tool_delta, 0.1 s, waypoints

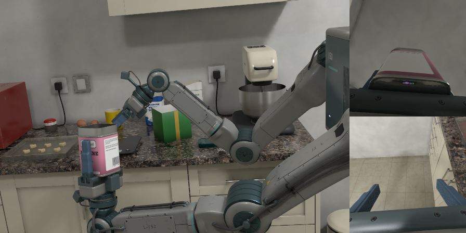R -231 358 1315, -77 64 -4, -2 4 100, 110. L -210 300 955, 2 -99 15, -50 -14 -85, 73. Camera 560, -2 25 97, 100 8 0

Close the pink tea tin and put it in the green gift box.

R477570495479500517500 L500500501501500500490
